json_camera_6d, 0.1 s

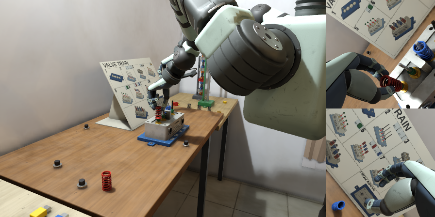R 19 -144 1089, -3 96 27, -95 -11 28, 34, tips 12 16 104, 20 63 105, 5 63 105, -8 34 55. L -16 -4 835, -3 96 27, 86 16 -49, 18, tips 13 -24 104, 20 -54 105, 6 -54 105, -8 -34 51. Base. Camera 350, 3 -96 -27
{"right": {"position": [0.019, -0.144, 1.089], "rotation": [-0.301, 0.250, -0.920, -0.953, -0.111, 0.281], "gripper": 0.034, "thumb": [0.012, 0.016, 0.104], "index": [0.020, 0.063, 0.105], "middle": [0.005, 0.063, 0.105], "ring": [-0.008, 0.034, 0.055]}, "left": {"position": [-0.016, -0.004, 0.835], "rotation": [0.511, -0.218, 0.831, 0.859, 0.162, -0.486], "gripper": 0.018, "thumb": [0.013, -0.024, 0.104], "index": [0.020, -0.054, 0.105], "middle": [0.006, -0.054, 0.105], "ring": [-0.008, -0.034, 0.051]}, "base": [0.000, 0.000, 0.000]}

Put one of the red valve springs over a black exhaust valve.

{"right": {"position": [0.019, -0.144, 1.089], "rotation": [-0.301, 0.251, -0.920, -0.953, -0.110, 0.281], "gripper": 0.034, "thumb": [0.012, 0.017, 0.104], "index": [0.020, 0.063, 0.105], "middle": [0.005, 0.063, 0.105], "ring": [-0.008, 0.034, 0.055]}, "left": {"position": [-0.016, 0.012, 0.839], "rotation": [0.511, -0.221, 0.831, 0.859, 0.163, -0.485], "gripper": 0.003, "thumb": [0.013, -0.027, 0.103], "index": [0.020, -0.052, 0.104], "middle": [0.006, -0.053, 0.104], "ring": [-0.008, -0.034, 0.051]}, "base": [0.000, 0.000, 0.000]}
